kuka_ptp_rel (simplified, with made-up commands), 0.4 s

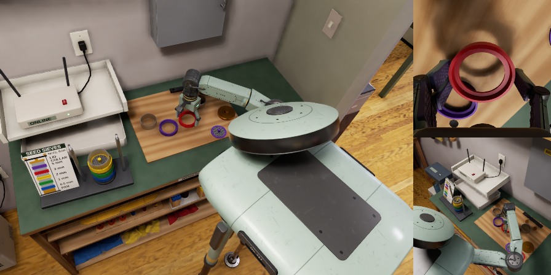R joints 77 93 -82 114 -84 95 -69, 647 -157 857, 0 0 -100, -96 -27 -1, 88. Torso joints 618. Base. Camera -50 462 1975, 40 -44 -80, -64 -76 11

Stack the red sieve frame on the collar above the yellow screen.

PTP_REL {A1 -3.15, A2 3.06, A3 4.31, A4 9.43, A5 5.64, A6 0.78, A7 12.76}
GRIP(82.6)
